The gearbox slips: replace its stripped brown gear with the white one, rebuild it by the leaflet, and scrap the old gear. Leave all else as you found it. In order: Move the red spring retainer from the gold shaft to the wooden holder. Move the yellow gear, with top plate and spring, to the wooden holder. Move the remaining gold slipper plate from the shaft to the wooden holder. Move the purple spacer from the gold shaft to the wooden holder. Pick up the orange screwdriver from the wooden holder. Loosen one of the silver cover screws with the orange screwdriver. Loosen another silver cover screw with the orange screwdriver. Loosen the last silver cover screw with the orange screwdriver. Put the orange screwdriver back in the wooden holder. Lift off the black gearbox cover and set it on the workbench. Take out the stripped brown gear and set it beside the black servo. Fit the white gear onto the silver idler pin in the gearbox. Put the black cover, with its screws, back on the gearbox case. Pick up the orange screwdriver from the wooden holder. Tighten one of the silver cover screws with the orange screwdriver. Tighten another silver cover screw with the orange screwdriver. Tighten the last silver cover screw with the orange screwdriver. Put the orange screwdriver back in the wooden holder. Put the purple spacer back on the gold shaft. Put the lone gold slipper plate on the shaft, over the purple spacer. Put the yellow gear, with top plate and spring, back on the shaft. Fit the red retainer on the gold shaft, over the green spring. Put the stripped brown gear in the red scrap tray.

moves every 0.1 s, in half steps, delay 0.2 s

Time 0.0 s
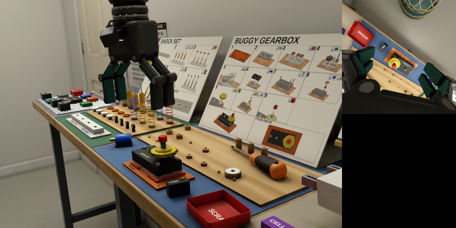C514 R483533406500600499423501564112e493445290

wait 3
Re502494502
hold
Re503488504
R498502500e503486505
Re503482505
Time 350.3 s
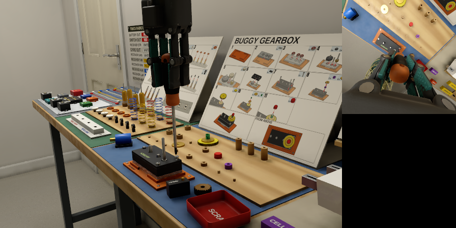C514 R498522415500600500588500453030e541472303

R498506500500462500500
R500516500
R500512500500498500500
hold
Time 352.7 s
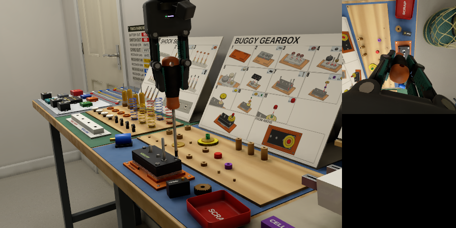C514 R498524416500600500400500492030e541467304

R498504498498606498500
R500504500498604500500
R502504498500604502500
R500504498500606502500
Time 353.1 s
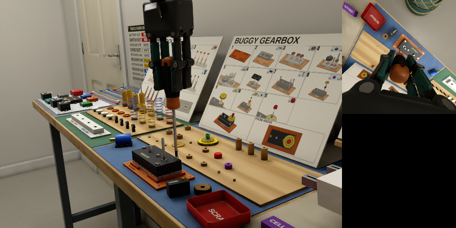C514 R499524416500600500433500574030e541464303

R498504498500602500500
R498504500500586500500
R498504500500568500500
R500494500500540502500
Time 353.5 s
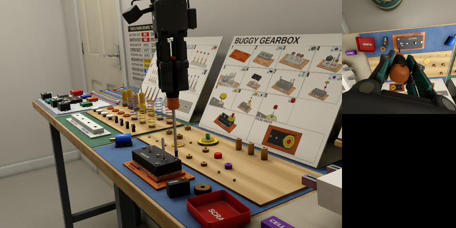C514 R499524415500600500499500600030e541459303

R500486500500506502500
R500486502500458500500
R498494502500418498500e505606505
R498498502500400500500
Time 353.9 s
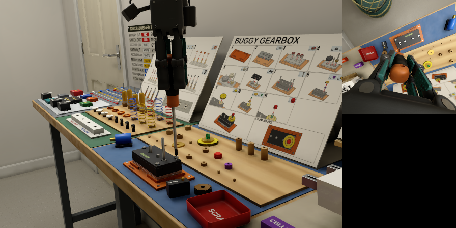C514 R499522415500600500502500600030e540457303

R504504499500386500500
R504498501500386500500
R494498501500394498500
R493498504502396498500
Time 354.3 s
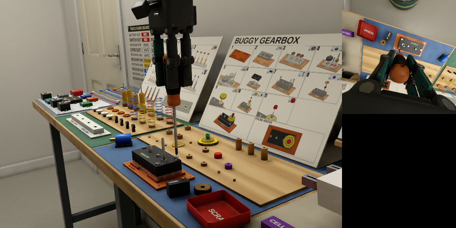C514 R500522416499600500433500574030e541469303

R498500502500396500500
R502500500500396500500
R498500500500396500500
R494498501500396498500
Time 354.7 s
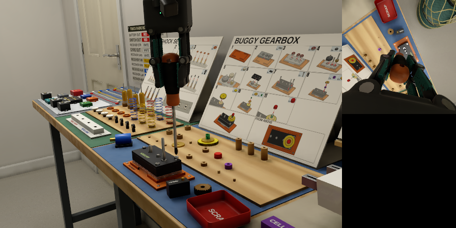C514 R499522416500600500401500515030e541466303

R496498501500396498500
R498498500500398500500
R498498498500396500500
R498500498500396500500
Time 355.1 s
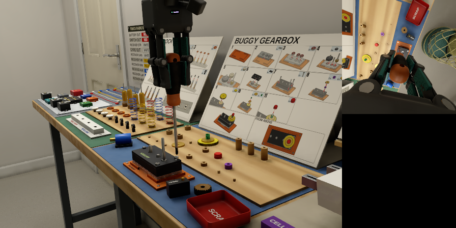C514 R498522416500600500425500434030e541461304

R498500500500396500500
R498498500500396500500
R498498498500394500500
R498500498502396500500
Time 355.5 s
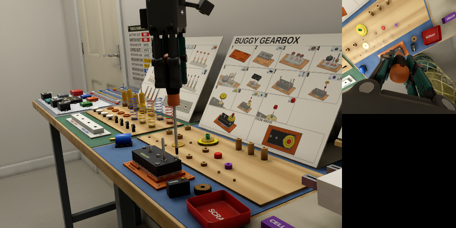C514 R498522416500600500483500401030e540459304

R500498498502396500500e506608501
R500498498500396500500
R504504497500384498500
R504502497500388498500
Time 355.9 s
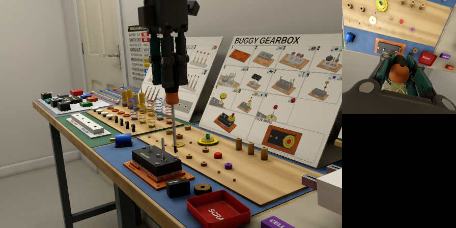C514 R497522416500600500553500415030e541462303

R498498498500412498500
R496498501500434500500
R500508500500462500500
R502516500
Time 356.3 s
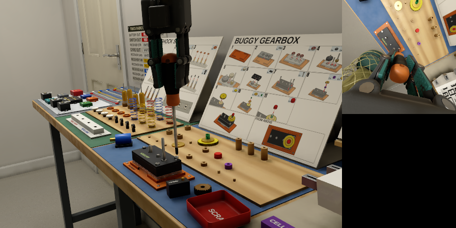C514 R498522415501600500596500474030e541468303

hold
R498510498
hold
R500510500
